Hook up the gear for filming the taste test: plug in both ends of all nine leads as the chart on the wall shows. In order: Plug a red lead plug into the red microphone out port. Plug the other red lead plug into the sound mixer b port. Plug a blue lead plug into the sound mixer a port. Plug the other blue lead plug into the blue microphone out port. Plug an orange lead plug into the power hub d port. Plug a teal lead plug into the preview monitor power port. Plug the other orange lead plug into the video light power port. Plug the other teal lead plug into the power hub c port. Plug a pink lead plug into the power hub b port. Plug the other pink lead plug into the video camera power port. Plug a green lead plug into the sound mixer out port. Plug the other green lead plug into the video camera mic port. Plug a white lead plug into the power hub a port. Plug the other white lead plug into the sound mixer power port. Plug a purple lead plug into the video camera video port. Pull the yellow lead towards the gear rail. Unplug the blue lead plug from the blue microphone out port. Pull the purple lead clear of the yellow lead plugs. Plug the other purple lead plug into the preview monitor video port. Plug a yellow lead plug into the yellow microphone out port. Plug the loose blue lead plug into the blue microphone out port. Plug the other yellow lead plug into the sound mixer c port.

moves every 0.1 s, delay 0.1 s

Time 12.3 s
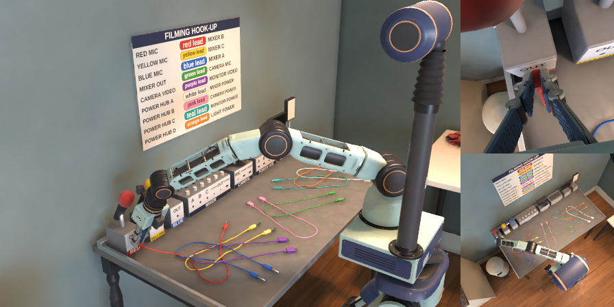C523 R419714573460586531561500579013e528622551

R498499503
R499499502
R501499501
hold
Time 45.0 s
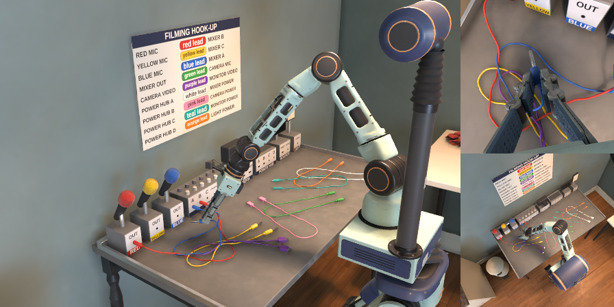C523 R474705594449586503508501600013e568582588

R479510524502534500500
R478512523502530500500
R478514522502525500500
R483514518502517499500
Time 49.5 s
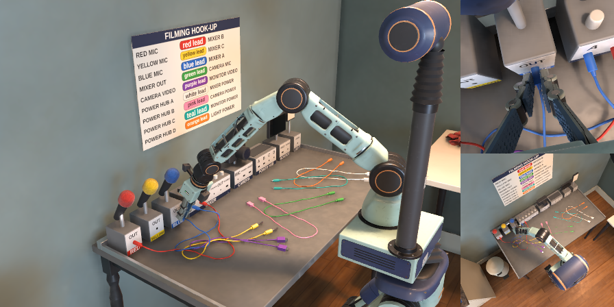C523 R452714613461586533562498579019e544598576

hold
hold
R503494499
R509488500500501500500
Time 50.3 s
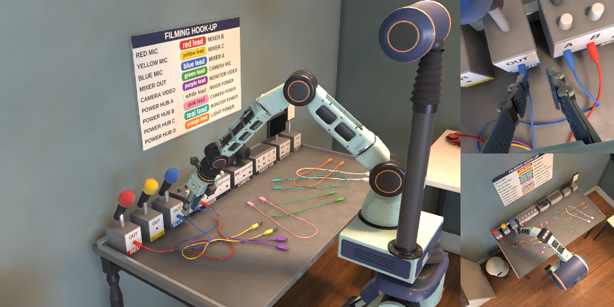C523 R464707617462585536568499573032e553588572

R550498530500514500500
R549500532500515500500
R548500534501515500500e510492500
R547500535501515499500e510493504
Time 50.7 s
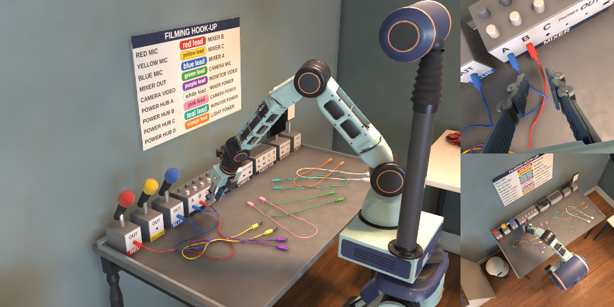C523 R486707630470585543582500558032e558582570

R547499537500515499500e509495506
R546499536499515500500e508496508
R546499537500515500500e508496511
R545499538500515500500e508498514
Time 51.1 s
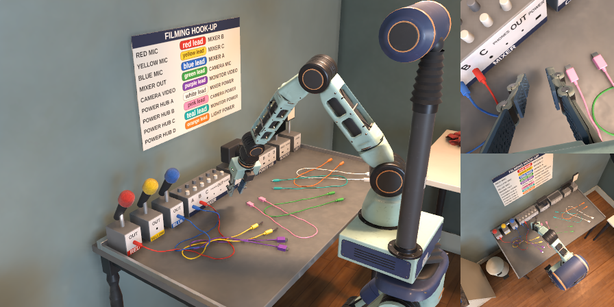C523 R506706645480585549592500538032e562580573

R545499537500515499500
R545498537499515499500
R544499537499515500500
R545499538500515500500
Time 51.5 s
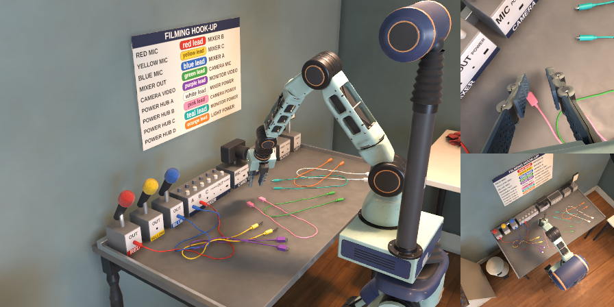C523 R526706661491586551599500517032e567580581

R545499538500515500500
R544499537500515500500
R545501538500515500500
R545501537500515500500
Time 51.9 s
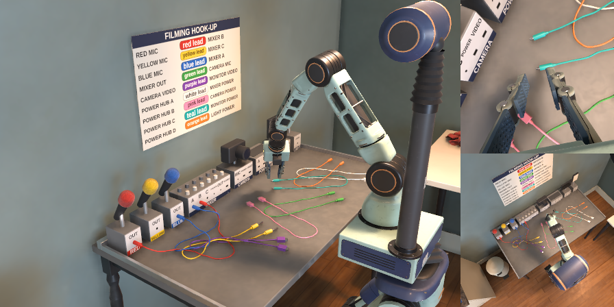C523 R545705678503586551600501494032e570582590

R545502537500514500500
R545503538500514500500
R544504538500515500500e513511530
R545504538500515500500e514513530
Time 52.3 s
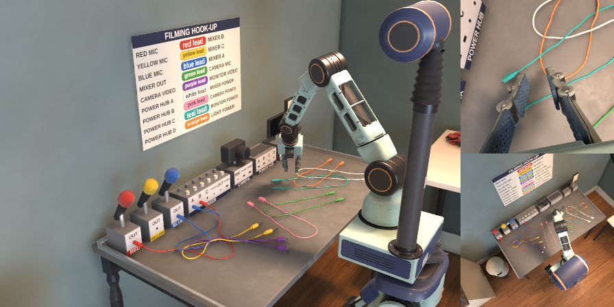C523 R565706694513586549596501473032e576586602

R542505536500514500500
R537506532500512500500
R527505523500509500500
R518503515501506500500
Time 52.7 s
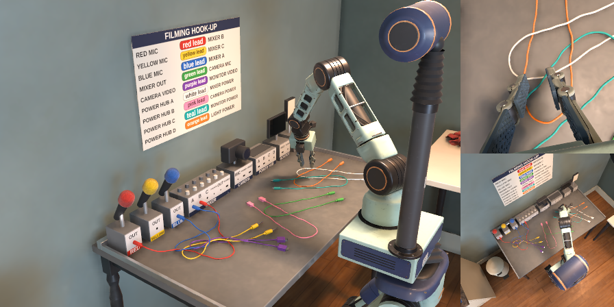C523 R582709709523587544589500454032e580592613

R508501507501503500500
hold
R500499500
hold
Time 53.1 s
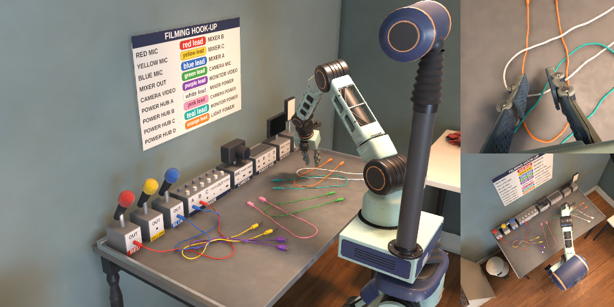C523 R586709711524587544587501450032e581593614

hold
hold
B500499500
B500496500
B500490500
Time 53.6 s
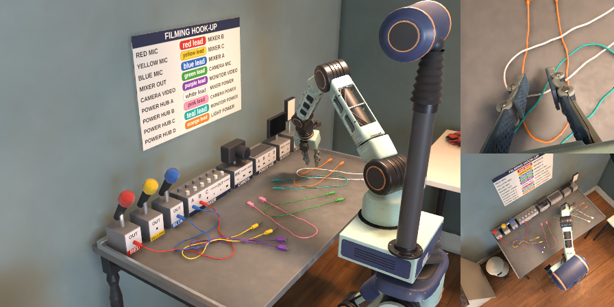C523 R586709712524586544587501450032e581593615

B501484500
B501479500
B501475500
B501471500
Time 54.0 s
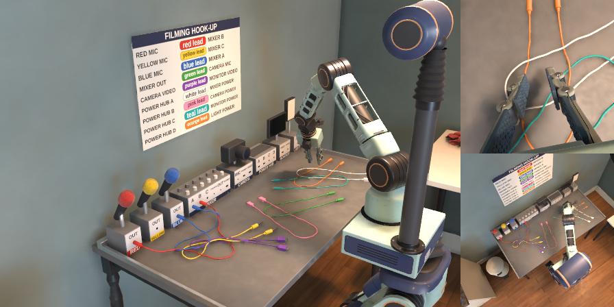C523 R591709719524586544587501451032e586593622

B502468500
B502466500
B502464500
B501464500
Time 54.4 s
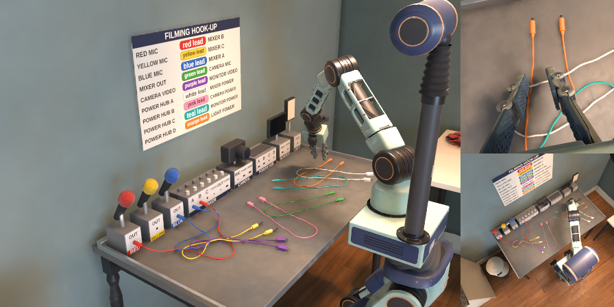C523 R599709731524586544587501450032e594593634

B501464500
B502465500
B502467500
B501470500
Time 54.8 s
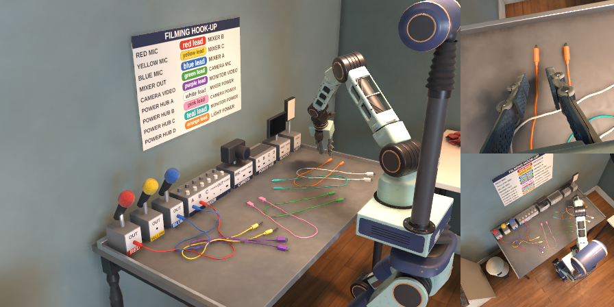C523 R608709744524587544587501450032e603593646

B501474500
B501478500
B501483500
B501489500
